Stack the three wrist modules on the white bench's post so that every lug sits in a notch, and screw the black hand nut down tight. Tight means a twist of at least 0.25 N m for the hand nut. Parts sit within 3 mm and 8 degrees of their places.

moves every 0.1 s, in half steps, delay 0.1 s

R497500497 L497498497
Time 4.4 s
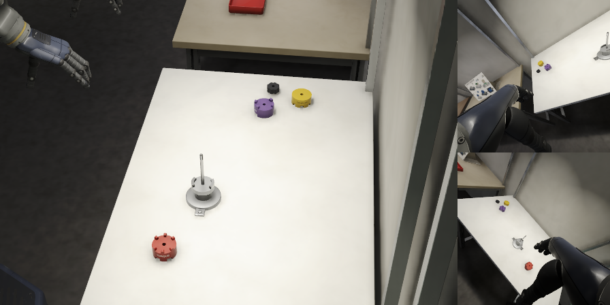C542 R400732573500600500599500515096t515488623i521606624m504606625r487607622l472604602e333719616 L403755682500600500401500485096t515512623i521394624m504394625r487393622l472396602e324758695

B502502497
B508506491
B516512481
B524518472
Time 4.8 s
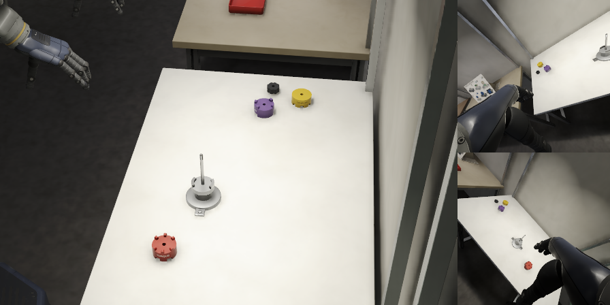C542 R401732572500600500599500512096t515488623i521606624m504606625r487607622l472604602e337719618 L407755680500600500401500487096t515512623i521394624m504394625r487393622l472396602e330758696

R507502504 L507504504 B532523463
B539528456
B544531450
B549534444
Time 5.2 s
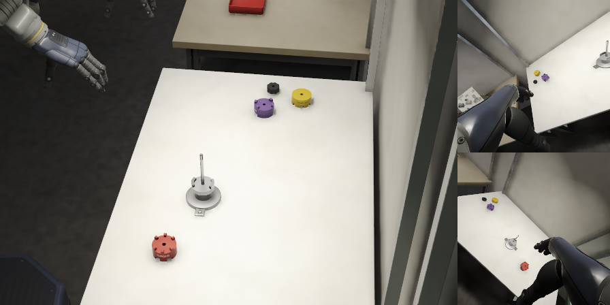C542 R413732571500600500600500499096t515488623i521606624m504606625r487607622l472604602e354719624 L433756678500600500400500500096t515512623i521394624m504394625r487393622l472396602e357758703

B552536440
B554538438
B555538437
B556538437
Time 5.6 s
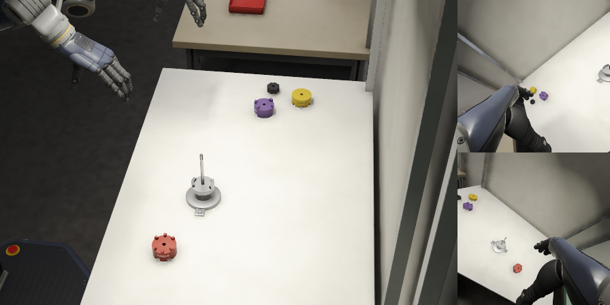C542 R428732565500600500598500481096t515488623i521606624m504606625r487607622l472604602e379719628 L467755666500600500402500519096t515512623i521394624m504394625r487393622l472396602e397758705

B554537438
B551535442
B546532447
B541529453
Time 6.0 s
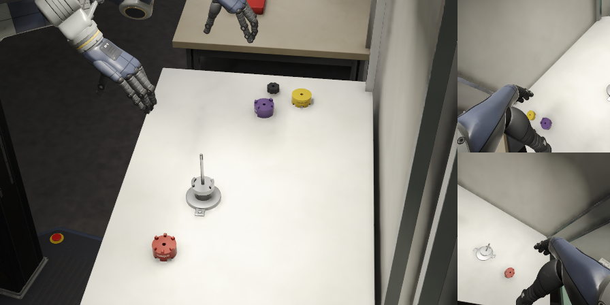C542 R441733557499600500593500463096t515488623i521606624m504606625r487607622l472604602e404719628 L498756649500600500407500536096t515512623i521394624m504394625r487393622l472396602e436758700

B534525459
B528520467
B520515477
B512509486
